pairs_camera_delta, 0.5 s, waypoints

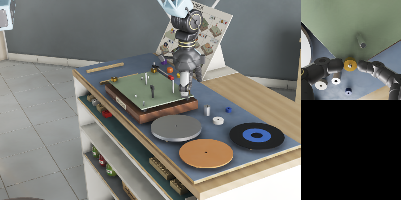R 134 -24 1736, 3 91 42, 22 -42 88, 24, tips 0 -26 157, 30 119 162, 0 22 159, -30 121 160. Base. Camera 795, -4 -90 -42

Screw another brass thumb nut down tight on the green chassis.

position x=+0 y=+0 z=+0 rotation rx=+1.3 ry=+30.3 rz=+14.2 grip=-22 thumb thumb_x=+0 thumb_y=+23 thumb_z=-11 index index_x=+0 index_y=-8 index_z=+6 middle middle_x=+0 middle_y=-32 middle_z=-19 ring ring_x=+0 ring_y=-8 ring_z=+6 | base forward=+0 left=+0 turn_left=+0.0
